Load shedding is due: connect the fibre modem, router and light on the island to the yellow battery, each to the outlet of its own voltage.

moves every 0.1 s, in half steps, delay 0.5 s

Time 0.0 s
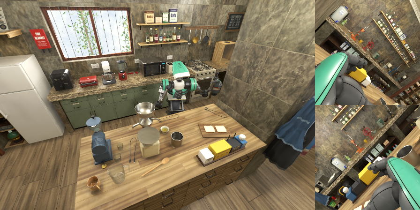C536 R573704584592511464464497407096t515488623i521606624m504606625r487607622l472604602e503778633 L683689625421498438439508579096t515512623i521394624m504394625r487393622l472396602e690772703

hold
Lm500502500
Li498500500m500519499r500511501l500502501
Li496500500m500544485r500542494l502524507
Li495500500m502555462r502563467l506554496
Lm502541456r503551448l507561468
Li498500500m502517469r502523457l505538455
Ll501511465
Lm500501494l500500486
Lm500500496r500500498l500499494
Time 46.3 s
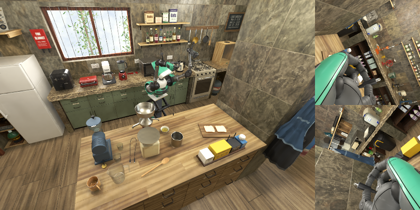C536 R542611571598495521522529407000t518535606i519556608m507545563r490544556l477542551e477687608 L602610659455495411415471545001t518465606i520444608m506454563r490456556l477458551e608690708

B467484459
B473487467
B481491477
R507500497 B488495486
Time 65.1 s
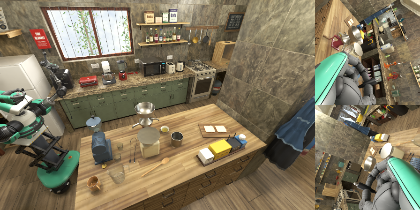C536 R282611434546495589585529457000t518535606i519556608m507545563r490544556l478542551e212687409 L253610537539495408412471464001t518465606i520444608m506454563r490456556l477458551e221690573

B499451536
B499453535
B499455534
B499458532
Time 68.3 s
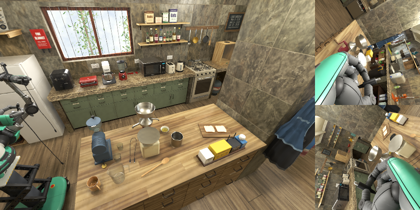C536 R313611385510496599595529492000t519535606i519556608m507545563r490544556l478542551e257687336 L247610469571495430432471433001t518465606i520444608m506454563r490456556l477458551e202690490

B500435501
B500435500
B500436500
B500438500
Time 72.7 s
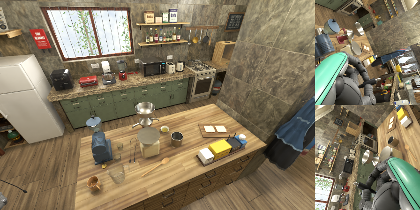C536 R381611287460495592587529539000t519535606i519556608m507545563r490544556l478542551e356687217 L283610330596495473472471408001t518465606i520444608m506454563r490456556l477458551e234690328

B503432552
B503431552
B503431552
B504431553
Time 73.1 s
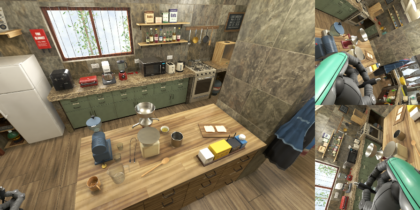C536 R392611289447496585581529552000t519535606i519556608m507545563r490544556l478542551e377687215 L288610316599495487486471405001t518465606i520444608m506454563r490456556l477458551e240690307

Lt503491496 B504431553
B503431552
B503432551
B503433551
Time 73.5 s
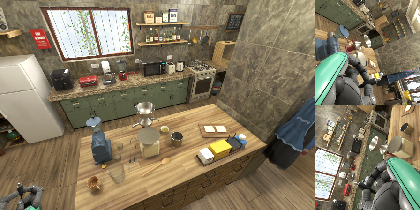C536 R401611292436496577573529562000t519535606i519556608m507545563r490544556l478542551e399687217 L295610305600495501499471404001t518465606i520444608m506454563r490456556l477458551e250690287

B503434551
B503435550
B503435550
B503436549
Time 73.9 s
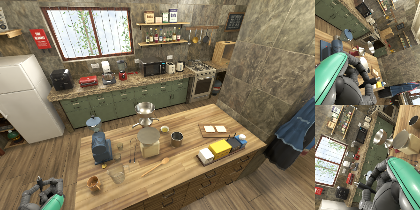C536 R412611297425495566563529572000t519535606i519556608m507545563r490544556l478542551e420687222 L305610293599495516514471405001t519465606i520444608m506454563r490456556l477458551e263690269

B503438547
B503440546
Rt499508496 B502441545
B502443543
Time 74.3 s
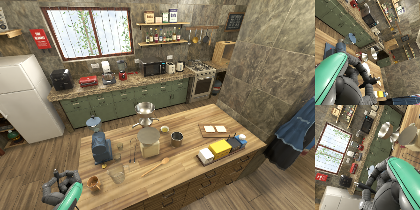C536 R421611303415496553550529582000t519535606i519556608m507545563r490544556l478542551e440687230 L316610282595495532529471409001t519465606i520444608m506454563r490456556l477458551e277690253

Lt501491496 B502445542
B502447540
B502449539
B502452537
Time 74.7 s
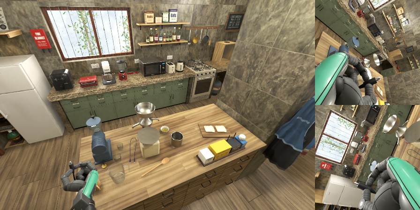C536 R429611310409496541538529588000t518535606i519556608m507545563r490544556l478542551e457687240 L327610275590495544541471414001t520465606i520444608m506454563r490456556l477458551e293690240

B501454535
B501457533
B501460531
B501462529
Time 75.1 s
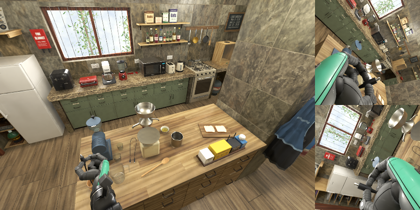C536 R434611316405495532529529591000t517535606i519556608m507545563r490544556l478542551e471687251 L337610271584495553550471418001t519465606i520444608m506454563r490456556l477458551e308690231

B501465526
B501468524
B501471522
B500474520
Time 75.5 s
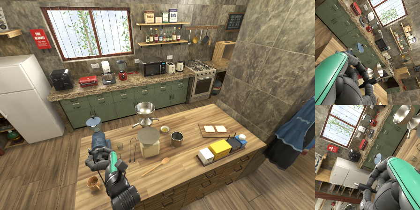C536 R438611322402495521519529594000t517535606i519555607m507545563r490544556l478542551e481687261 L346610267578495562558471424001t519465606i520444608m506454563r490456556l477458551e320690225

B500477517
B500480515
B501484513
Lt500491495 B500488510
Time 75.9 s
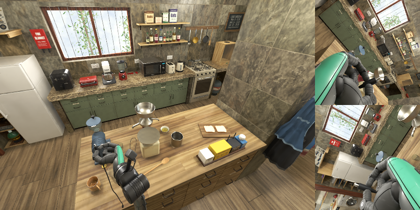C536 R440611326401495515513529595000t517535606i519555607m507545563r490544556l478542551e488687269 L352610266574495567563471428001t519465606i520444608m506454563r490456556l477458551e330690222

B500490507
B500493505
hold
Rt502509496 B500497500
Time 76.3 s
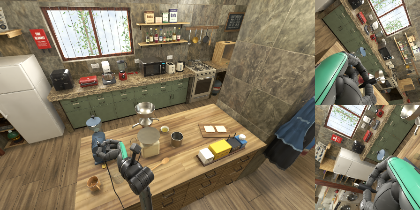C536 R442611329401495511509529595000t517535606i519555607m507545563r490544556l478542551e492687274 L357610264571495570566471431001t519465606i520444608m506454563r490456556l477458551e337690220

B501491500
B502483500
B503476500
B504468500
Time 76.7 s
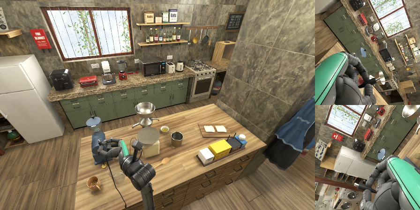C536 R442611330401495509507529595000t517535606i519555607m507545563r490544556l478542551e493687276 L358610264570495571567471432001t519465606i520444608m506454563r490456556l477458551e339690219

B505460500
B506454500
B507449500
B508444500
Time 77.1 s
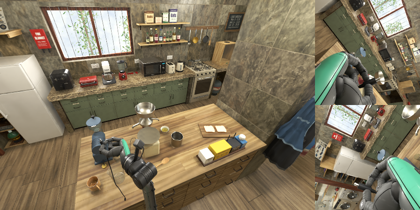C536 R448611333401496509508529595000t517535606i519555607m507545563r490544556l478542551e499687278 L364610267570495571567471432001t519465606i520444608m506454563r490456556l477458551e345690222

B508439500
B508435500
B508432500
B509431500
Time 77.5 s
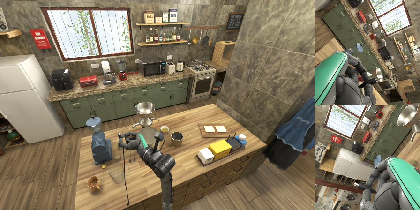C536 R464611341401496509508529595000t517535606i519555607m507545563r490544556l478542551e516687287 L380610275570495571567471432001t519465606i520444608m506454563r490456556l477458551e361690231

B509430500
B509430500
B509431501
B509434501
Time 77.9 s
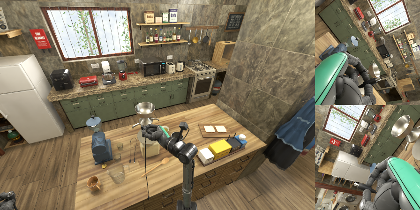C536 R492611356401496509507529595000t517535606i519556607m507545563r490544556l478542551e540687300 L407610290570495571567471432001t518465606i520444608m506454563r490456556l477458551e385690243

B508437500
B507440500
B507444500
B507450500
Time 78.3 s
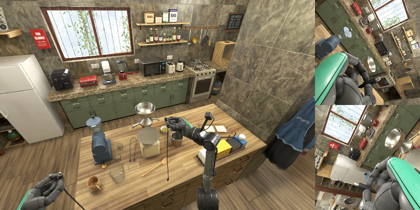C536 R517611370401495509507529595000t517535606i519556607m507545563r490544556l478542551e566687314 L433610304570495571567471432001t518465606i520444608m506454563r490456556l477458551e411690257

B506456500
B505462500
B504469500
B503477500
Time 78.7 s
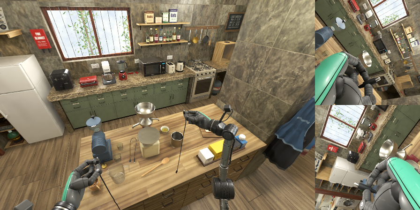C536 R537611380401495509507529595000t517535606i519556607m507545563r490544556l478542551e588687325 L453610314570495571567471432001t518465606i520444608m506454563r490456556l477458551e434690269

B502485500
hold
hold
hold
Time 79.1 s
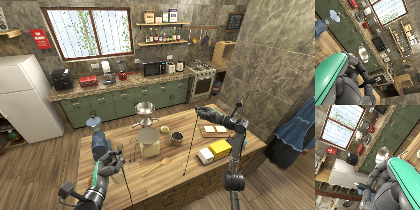C536 R553611389401495509507529595000t517535606i519556607m507545563r490544556l478542551e603687333 L469610323570495571567471432001t518465606i520444608m506454563r490456556l477458551e448690277

hold
hold
hold
hold
